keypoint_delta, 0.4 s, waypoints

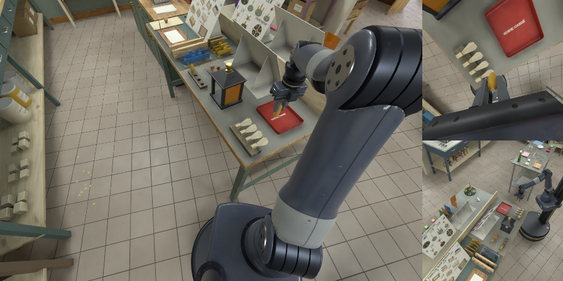R 273 512 484, -1 100 1, 98 1 22, 19. Base. Camera 1590, 0 84 54, 100 0 0

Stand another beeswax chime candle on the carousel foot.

R501500500504500501495500499 B499420500
